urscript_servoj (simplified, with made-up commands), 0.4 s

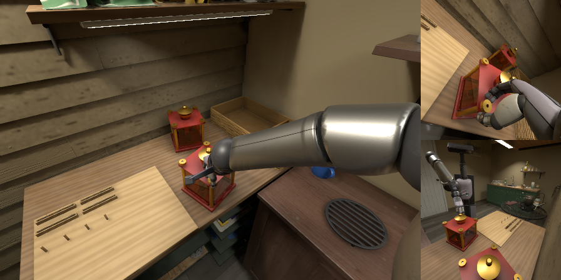R joints 148 12 31 110 -79 -26 69, 511 -13 156, -2 -1 -100, 97 22 -2, 30, tips 12 18 104, 20 60 105, 5 61 105, -9 34 52. Torso joints 738. Base. Camera 137 -3 594, 79 -2 -61, -2 -100 0
servoj([2.5763, 0.2121, 0.5377, 1.9281, -1.3743, -0.4535, 1.1995])
rq_move(160)
set_thumb([0.012, 0.018, 0.104])
set_index([0.020, 0.060, 0.105])
set_middle([0.005, 0.061, 0.105])
set_ring([-0.009, 0.034, 0.052])
set_torso([0.738])
set_base([0.000, 0.000, 0.0000])

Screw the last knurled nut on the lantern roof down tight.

servoj([2.1462, 0.6543, 0.9976, 1.7392, -1.0110, -0.6975, -0.2308])
rq_move(157)
set_thumb([0.012, 0.017, 0.105])
set_ring([-0.009, 0.034, 0.054])
set_torso([0.737])
